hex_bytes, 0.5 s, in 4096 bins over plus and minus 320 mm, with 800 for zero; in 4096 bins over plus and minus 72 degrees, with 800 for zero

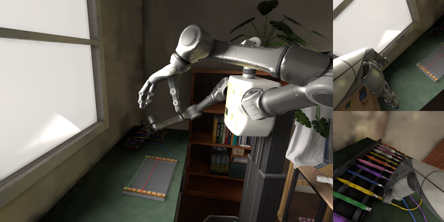R -146 695 1533, -25 97 5, 18 0 98, 0, tips 18 41 122, 20 57 123, 7 48 70, -11 45 62. L -12 170 628, 0 100 0, 93 0 -37, 104, tips 9 10 133, 25 -112 135, 6 -113 135, -11 -113 131. Base. Camera 718, 1 29 96, 100 -2 0

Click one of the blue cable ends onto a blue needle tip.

814800803800800800FFF8068457E580B7BF7D48007FF7FD8008077FC800800800800800800000800800800800800800800800800800800800800800800
